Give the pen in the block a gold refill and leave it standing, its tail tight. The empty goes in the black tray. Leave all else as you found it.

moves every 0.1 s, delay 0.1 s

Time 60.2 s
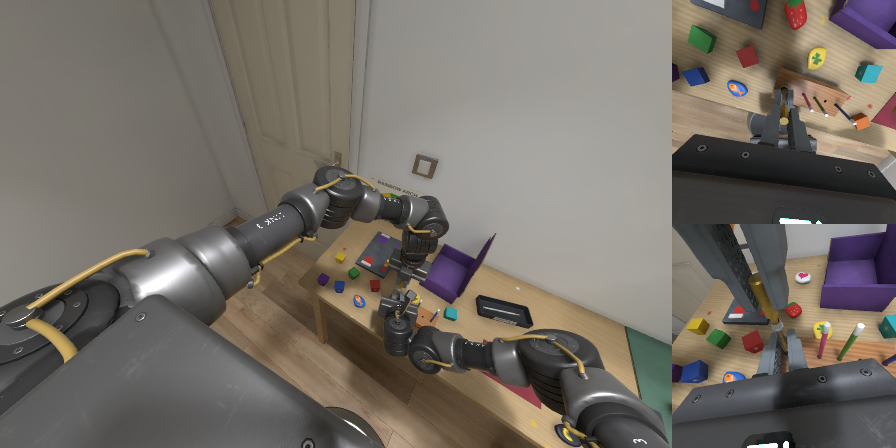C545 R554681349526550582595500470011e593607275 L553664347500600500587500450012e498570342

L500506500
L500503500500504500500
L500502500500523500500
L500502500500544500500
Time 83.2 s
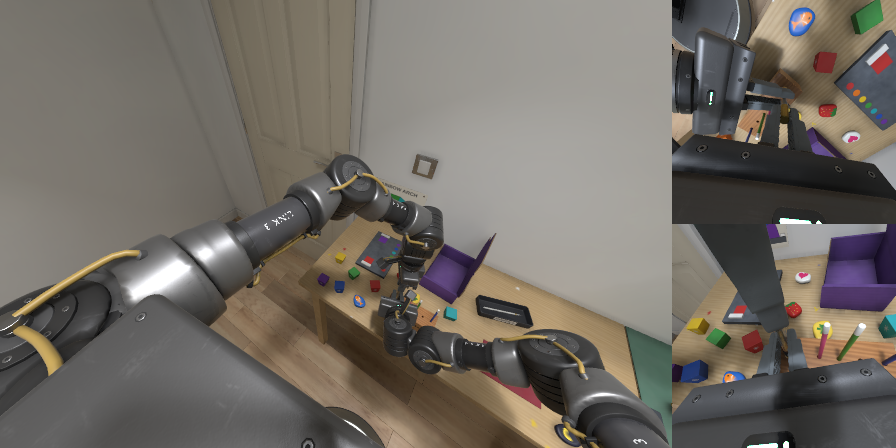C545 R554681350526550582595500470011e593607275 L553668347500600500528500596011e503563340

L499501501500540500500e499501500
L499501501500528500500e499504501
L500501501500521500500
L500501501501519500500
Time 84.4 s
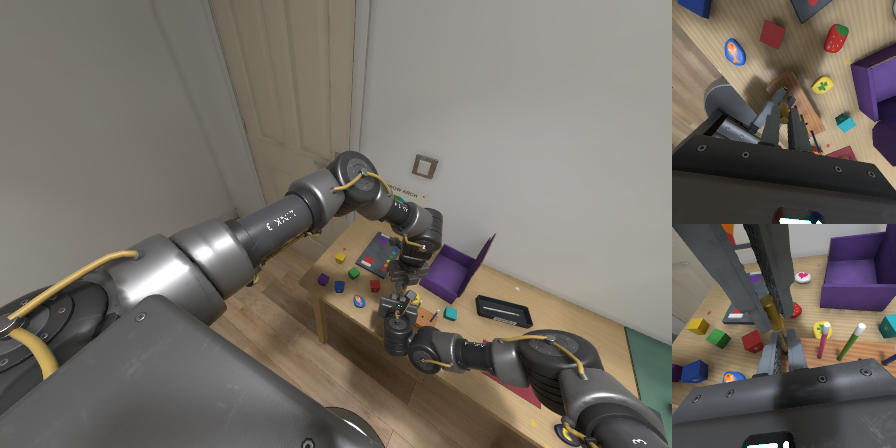C545 R554681350526550582595500469011e593607275 L553668347500600500599500516011e504560339

hold
R500500500 L500500500500500500500
hold
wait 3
L500500500500504500500
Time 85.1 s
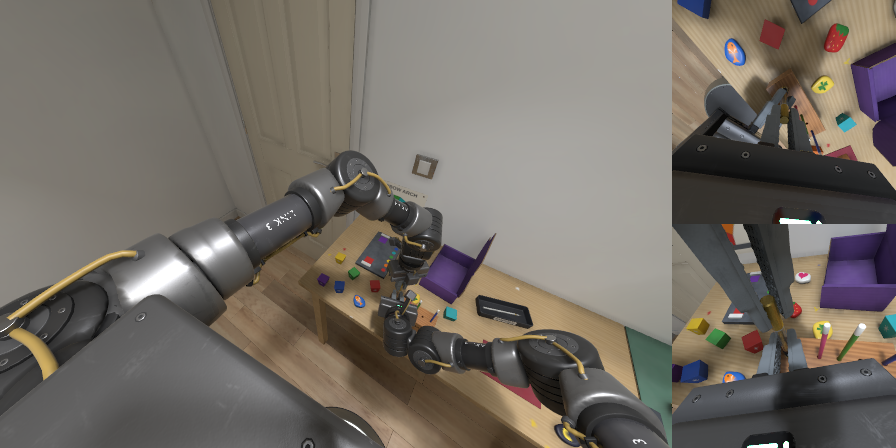C545 R554681350526550582595500470011e593607275 L553668347500600500599500516011e504560339

L500500500500508500500
L500500500500509500500
L500500500500509500500
L500500500500509500500
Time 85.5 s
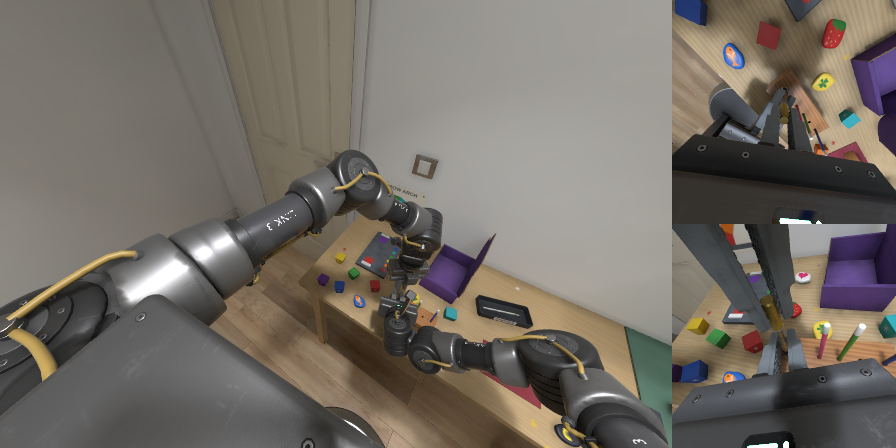C545 R554681350526550582595500469011e593607275 L553668347500600500600500508011e504560339

L500500500500509500500
L500500500500508500500
L500500500500506500500
hold
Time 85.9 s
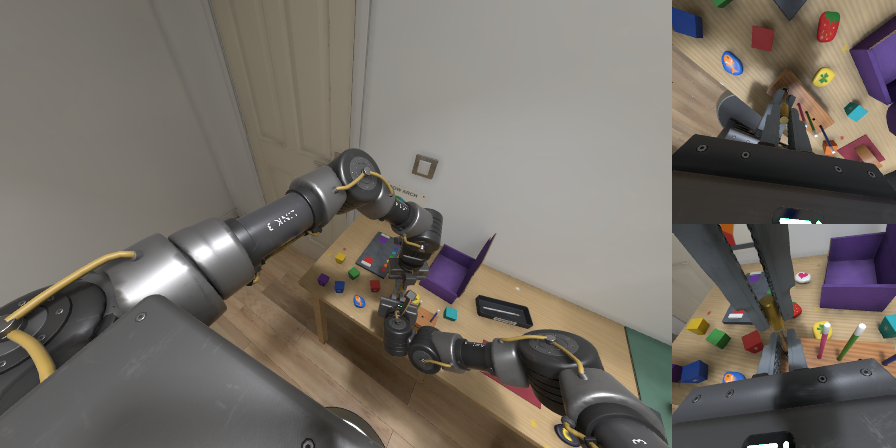C545 R554681350526550582595500469011e593607275 L553668347500600500600500495011e505559339

hold
L500500500500503500500
L500500500500505500500
L500500500500505500500
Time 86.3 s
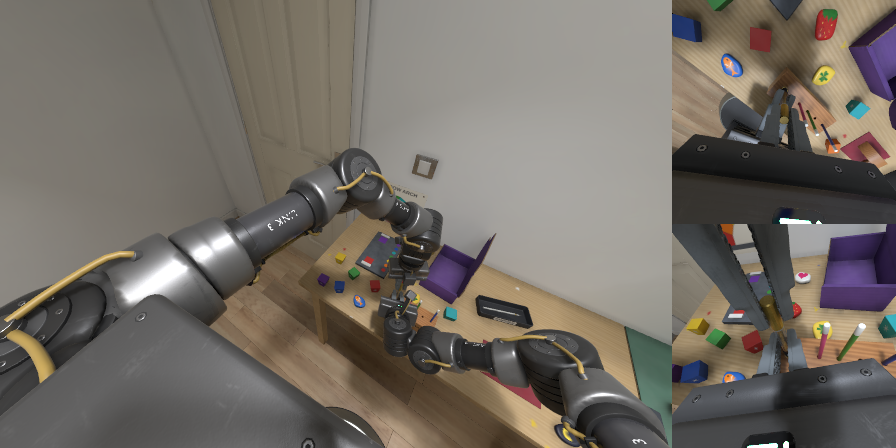C545 R554681350526550582595500469011e593607275 L553668347500600500600500492011e505558338

L500500500500504500500
L500500500500503500500
hold
hold
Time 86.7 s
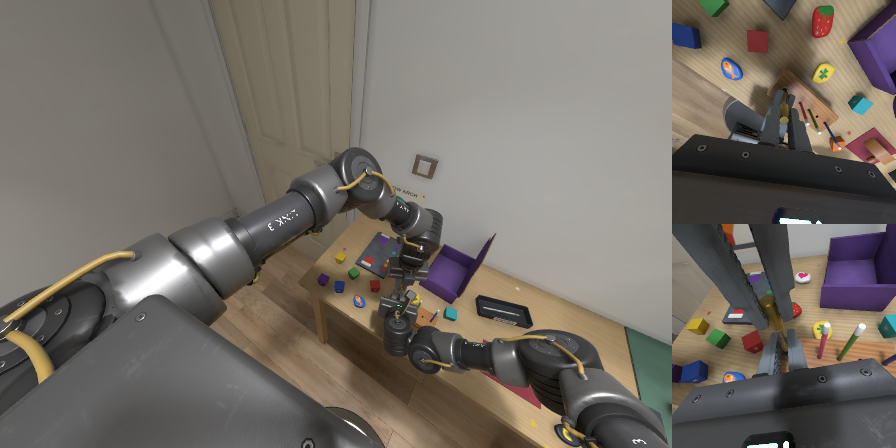C545 R554681350527550582595500469011e593607275 L553668347500600500599500486011e505558338

R500500500500500500519 L500500500500501500518
hold
hold
L500500500500500500500
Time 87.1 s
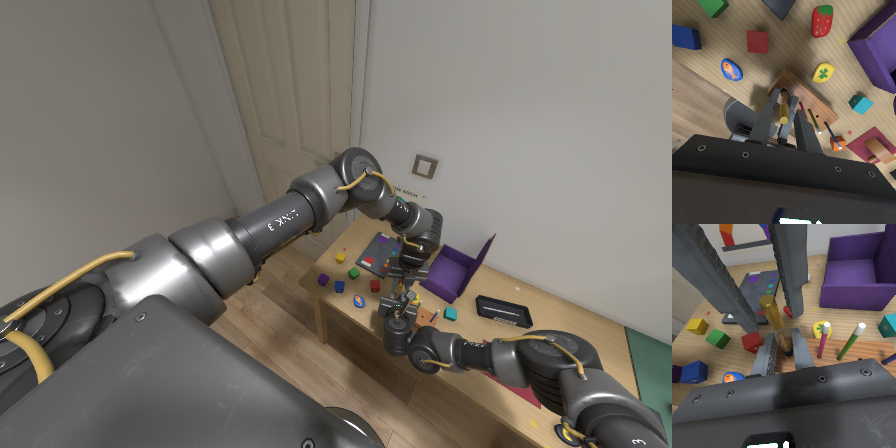C545 R554681349527550582595500469030e593608275 L553668347500600500599500485029e505558338

L500499500
R498497496 L500493500
R496494490 L499485500
R494488482 L496475501500498500500
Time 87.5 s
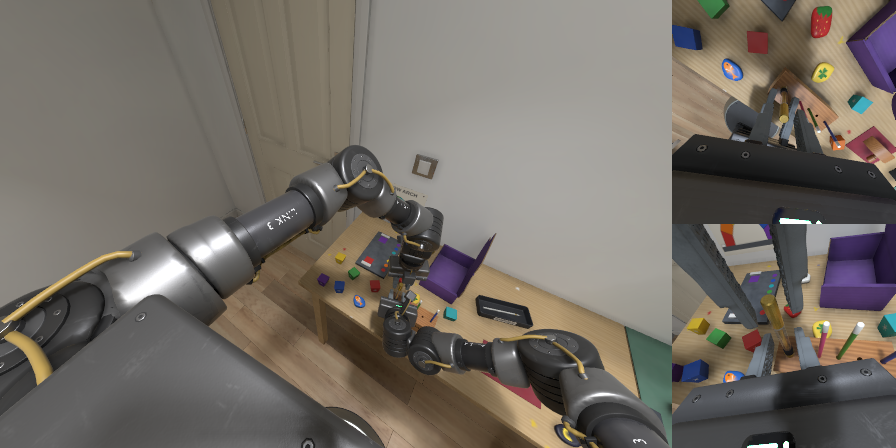C545 R553680348527550582595500469030e593607275 L553666347500600500599500485029e505557338

R492482475500500500530 L491467504500496500530
R491475470 L478467510500492500500
R489471469 L467472514500488500500
R489469471 L458476518499485500500
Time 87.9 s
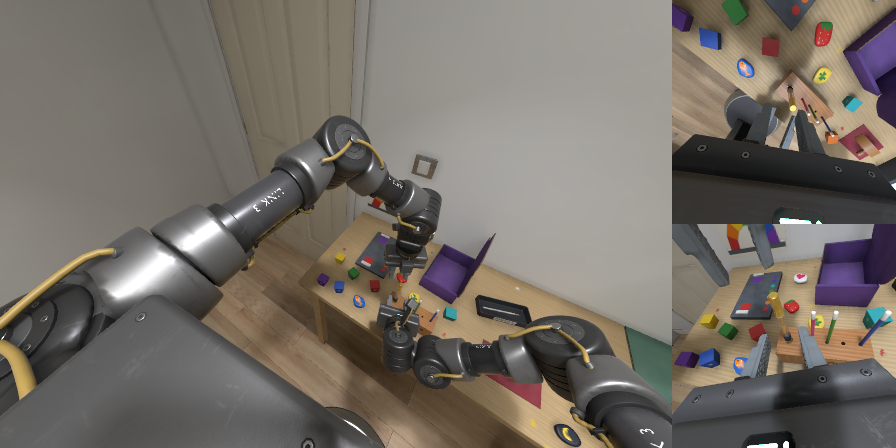C545 R549670336526550582595500469054e595598280 L545652351500600500600500496048e495544346

R491470474 L458480519499485500500
R494476480e497476513 L467486515500488500500
R497484487e502486506 L479491509500492501500
R499492494 L491495504500495501500
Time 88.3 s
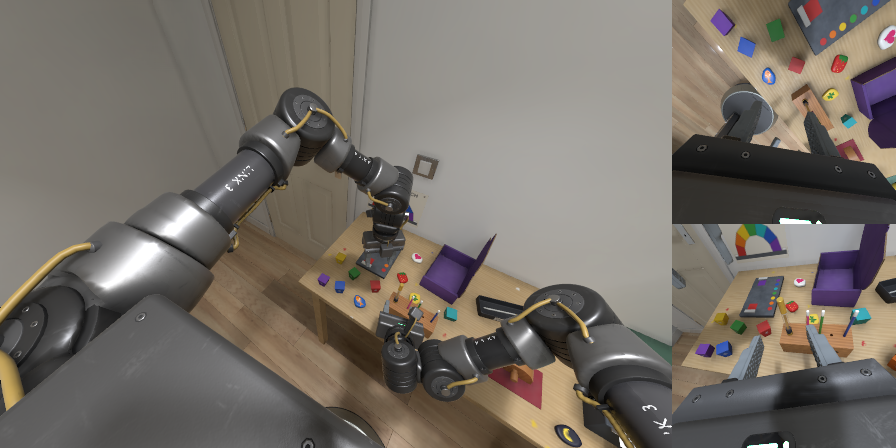C545 R547661327526550582595500469060e594589285 L532646356501600500599499513059e484539351

R501498498
L500500500
hold
hold
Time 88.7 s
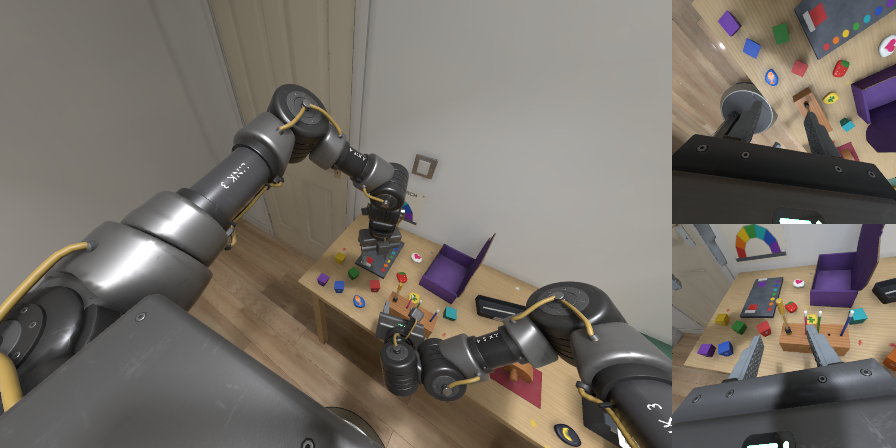C545 R547660327527550582595500469060e593588286 L530645357500600500599500516059e480538352

L500500500
hold
R499499500
R499499500
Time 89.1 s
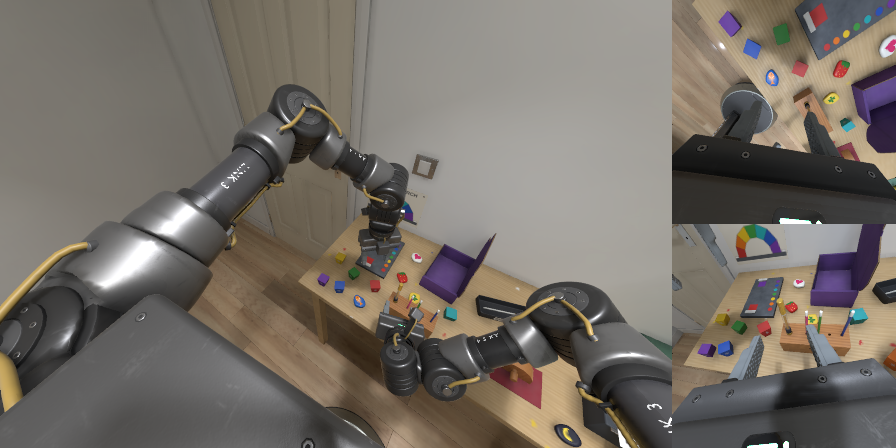C545 R547660327527550582595500469060e594588286 L530645357500600500599500516059e481538352

hold
hold
hold
hold
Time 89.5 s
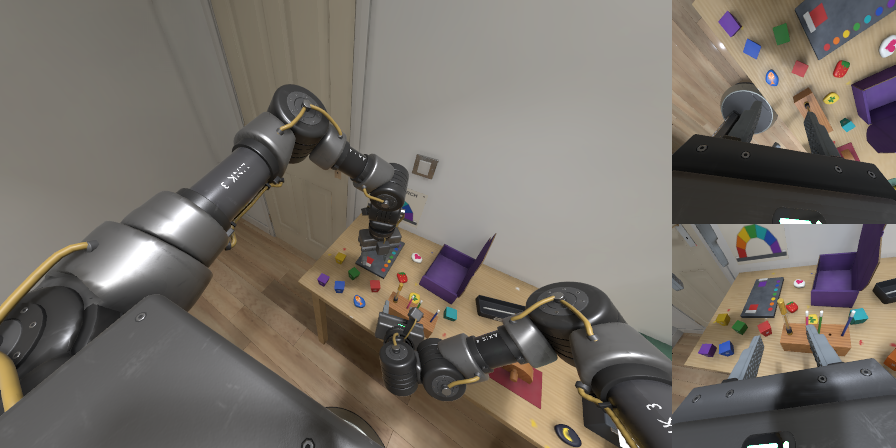C545 R546660327527550582595500469060e594588286 L530645357500600500599500516059e481538352

hold
hold
hold
hold
hold
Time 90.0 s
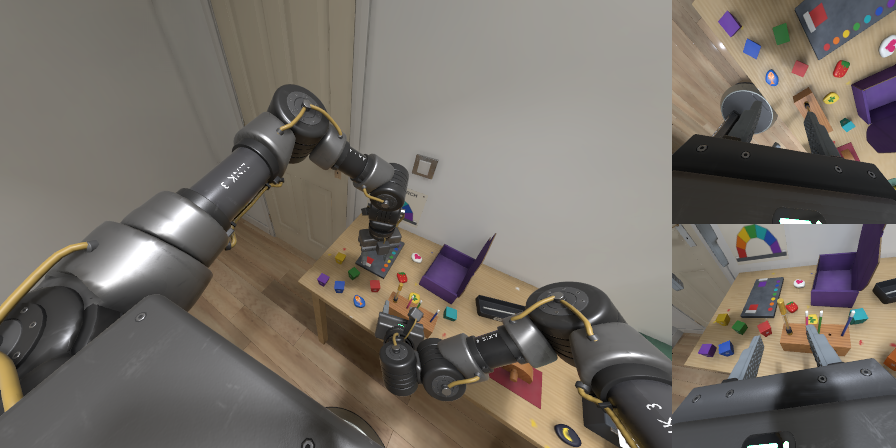C545 R546660327527550582595500469060e594588286 L530645357500600500599500516059e481538352

hold
hold
hold
hold
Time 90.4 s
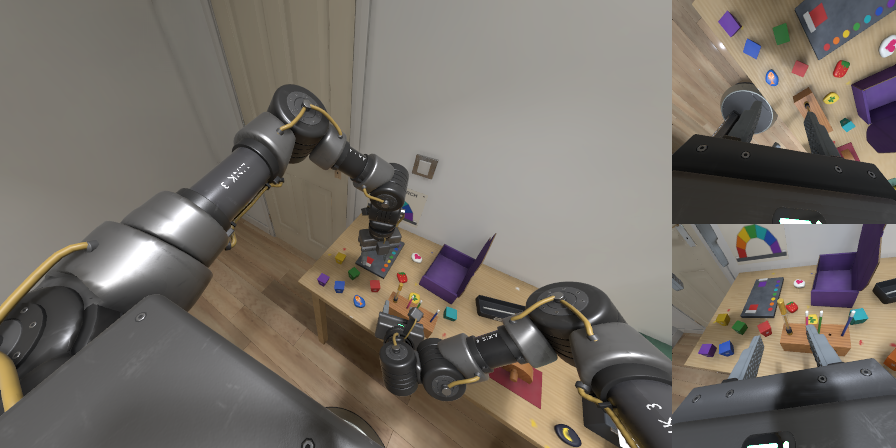C545 R546660327527550582595500469060e594588286 L530645357500600500599500516059e481538352

done
